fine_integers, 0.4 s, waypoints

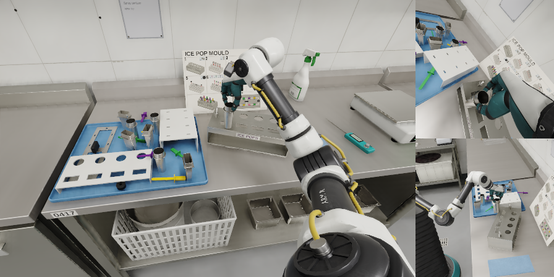R 502 -508 1103, 0 0 -100, 99 -11 0, 17, tips 15 25 124, 15 69 125, 7 45 63, -10 42 56, -22 41 51. Base. Head -38 39. Camera 73 -60 1468, 59 -48 -65, -62 -78 2
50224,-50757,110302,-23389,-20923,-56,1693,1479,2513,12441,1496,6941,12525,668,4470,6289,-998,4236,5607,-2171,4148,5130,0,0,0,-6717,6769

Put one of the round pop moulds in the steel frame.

48866,-60789,110209,-27442,-15300,22,186,1583,3507,12248,1633,5860,12298,668,4472,6280,-1009,4260,5571,-2118,4104,5171,31,-33,2,-6708,6768
